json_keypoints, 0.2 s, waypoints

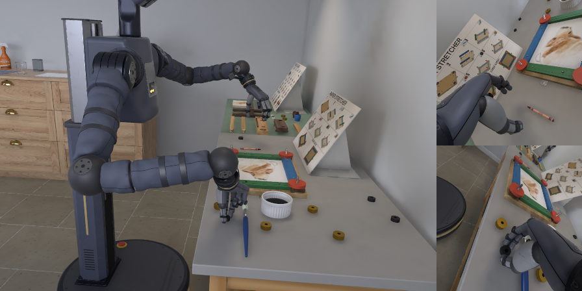R 409 -341 15, 0 0 -100, 26 97 0, 17, tips 15 29 124, 24 61 125, 6 60 125, -10 40 64, -21 39 58. L 509 300 154, 0 0 -100, -82 58 0, 68, tips 15 -5 125, 24 -89 125, 7 -88 126, -10 -40 66, -21 -40 59. Base. Camera 420 -1220 501, -5 95 -31, 100 6 4
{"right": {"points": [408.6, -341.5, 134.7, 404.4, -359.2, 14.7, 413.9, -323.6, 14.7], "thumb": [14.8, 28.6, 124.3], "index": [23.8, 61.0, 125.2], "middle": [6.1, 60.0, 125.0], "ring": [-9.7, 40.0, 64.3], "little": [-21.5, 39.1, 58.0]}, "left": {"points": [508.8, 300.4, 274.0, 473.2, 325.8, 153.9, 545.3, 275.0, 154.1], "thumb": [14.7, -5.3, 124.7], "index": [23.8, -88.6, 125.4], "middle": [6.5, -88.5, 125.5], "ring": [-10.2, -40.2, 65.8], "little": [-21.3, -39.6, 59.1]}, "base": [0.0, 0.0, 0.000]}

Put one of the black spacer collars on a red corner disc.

{"right": {"points": [409.3, -323.7, 153.6, 407.1, -334.2, 33.6, 411.6, -313.6, 33.6], "thumb": [15.9, 40.7, 121.4], "index": [22.9, 55.3, 123.5], "middle": [5.8, 55.6, 123.3], "ring": [-9.7, 40.0, 61.5], "little": [-20.4, 39.6, 55.6]}, "left": {"points": [509.2, 300.3, 273.8, 473.6, 325.6, 153.7, 545.4, 275.0, 153.9], "thumb": [14.8, -5.5, 124.8], "index": [23.8, -88.8, 125.3], "middle": [5.8, -88.2, 125.6], "ring": [-10.3, -40.1, 65.7], "little": [-21.0, -39.6, 59.2]}}
